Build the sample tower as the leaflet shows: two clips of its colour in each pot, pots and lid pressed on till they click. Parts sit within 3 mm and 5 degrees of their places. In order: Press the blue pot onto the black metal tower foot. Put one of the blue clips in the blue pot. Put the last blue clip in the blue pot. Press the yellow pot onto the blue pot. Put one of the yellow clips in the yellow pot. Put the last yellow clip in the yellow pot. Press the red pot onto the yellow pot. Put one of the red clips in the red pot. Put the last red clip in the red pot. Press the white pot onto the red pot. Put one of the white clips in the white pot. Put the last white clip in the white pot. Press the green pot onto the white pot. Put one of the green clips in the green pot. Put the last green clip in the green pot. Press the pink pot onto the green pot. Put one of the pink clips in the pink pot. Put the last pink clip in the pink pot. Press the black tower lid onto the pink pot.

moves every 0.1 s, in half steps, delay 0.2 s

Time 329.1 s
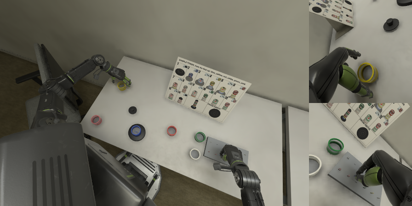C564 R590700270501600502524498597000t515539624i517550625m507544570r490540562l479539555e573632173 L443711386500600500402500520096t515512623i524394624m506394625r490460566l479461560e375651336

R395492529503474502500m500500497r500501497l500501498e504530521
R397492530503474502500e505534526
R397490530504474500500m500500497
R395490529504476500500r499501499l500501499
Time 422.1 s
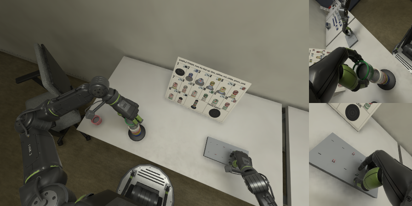C564 R610713263500600500537500593011t515528624i515566625m506543574r490540566l479540559e609641167 L474661303500600500410500544050t515484624i524420625m506419625r489457556l478458551e386631289

L498500499e521548501
Le528552501
Le531552500
Le533552499
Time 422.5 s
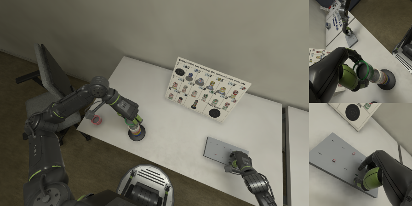C564 R610713263500600500536500593011t515528624i515566625m506543574r490540566l479540559e609641167 L474661303500600500410500544050t515484624i524420626m506419625r489457556l478458551e390643289

Le539552498
Le544552497
Le537540497
hold
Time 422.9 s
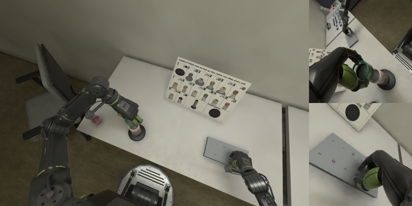C564 R610713263500600500537500593011t515528624i515566625m506543574r490540566l479540559e609641167 L474661303501600500410501543050t515484624i524420626m506419625r489457556l478458551e398655288

hold
R499498497 L497524498e481496493
R499500497i500499500 L498552499e468500483
R498502499t500505499i500496499r500500499 L498558499e478512479
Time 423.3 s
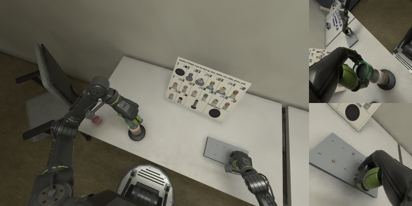C564 R610713263500600500536500593011t515528624i515566625m506543574r490540566l479540559e609641167 L474661303500600500410500543050t515484624i524420626m506419625r489457556l478458551e399657288

Rt500503500i500497500r499500500 L498550499
Rt500504499i500497499r500500499 L498534499
Rt500500501i500499500r500500501 L498516499
Rt500503499i500497499r501500500 L498508496
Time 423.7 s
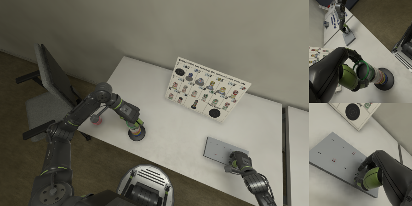C564 R610714263500600500537500593007t515531624i516563625m506543574r490540566l479540559e609641167 L474672302500600500410500543050t515484624i524420626m506419625r489457556l478458551e396659284

Rt499499501i499500501m500500501r500500501 L498508496
Rt500499500 L498508499
L498508499
Rt500499500 L498508499
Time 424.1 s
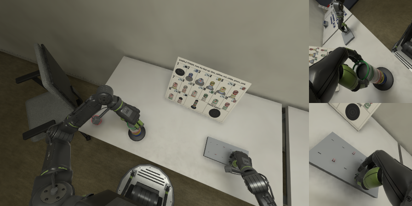C564 R610714263500600500537500593004t515533624i516562625m506543574r490540566l479540559e609641167 L474676302500600500410500543050t515484624i524420626m506419625r489457556l478458551e395660283

L498510499
L498512499t502469492m500515496
L498512499t502468491i498517497
L498512499t502467491m500516496
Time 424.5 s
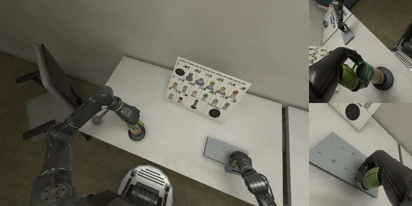C564 R610713263500600500536500593007t515531624i515563626m506543574r490540566l479540559e609641168 L474677302501600500410500543050t515484624i524420626m506419625r489457556l478458551e395660282

Lt503464490i498518497m500517496
Lt503462489i498519497
hold
Lt503463489
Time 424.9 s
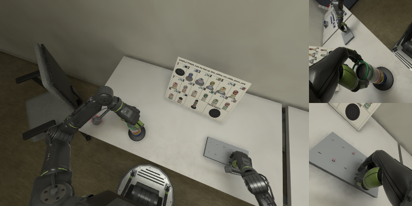C564 R610713263500600500536500593007t515531624i515563626m506543574r490540566l479540559e609641168 L474677302501600500410500543050t515485624i523421625m506420625r489457556l478458551e395660282

hold
R500500500 Lt502465490i498518497m500516496
hold
Lt502466491i498517497
Lt502467492m500515497
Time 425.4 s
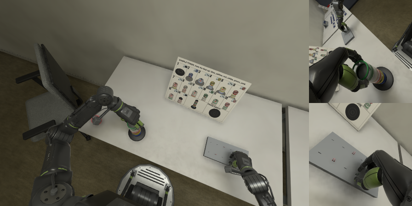C564 R610714263500600500536500593007t515531624i515563626m506543574r490540566l479540559e609641168 L474677302501600500410500543050t515485624i523421625m506420625r489457556l478458551e395660282

hold
Lt502468492i499516498
Lm500514497
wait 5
L498510499t501483498i499508499m500507499
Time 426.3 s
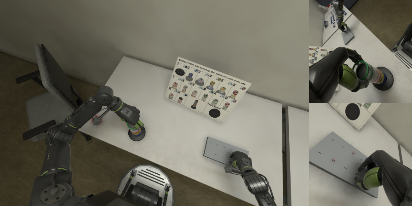C564 R610714263500600500536500593007t515531624i515563626m506543574r490540566l479540559e608641168 L474677302501600500410500543050t515485624i524421625m506419625r489457556l478458551e395660282

Rt500505500i501494500 L498508499t501500500i500501500m500501500
L498504499t500502500i500498500m500498500
Rt500505500i501493500 L497496501t500503500i500496500m500496500
Rt500505500i501494500 L496472500500498500500t500511500i500490500m500489500r500501502l500501501
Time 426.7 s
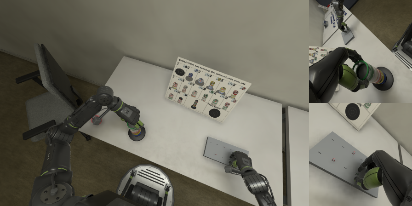C564 R610714263500600500537500593003t515533624i516560626m506543574r490540566l479540559e608641168 L474677302500600500410500543053t515487624i524420625m506419625r489457556l478458551e395660282

Rt500504500i501494499 L488450500500492500500t500523499i500478499m500478500r500501504l500501504
Rt500505500 L458446507500484500500t500518500i500483500m500485500l500501503
Rt500505500 L426452518500478500500t500503500i500498500m500499500r500501506l501501505
Rt500504498i500495498m500500499r500500499 L404476523500476500500t500505499i500495499m500495500
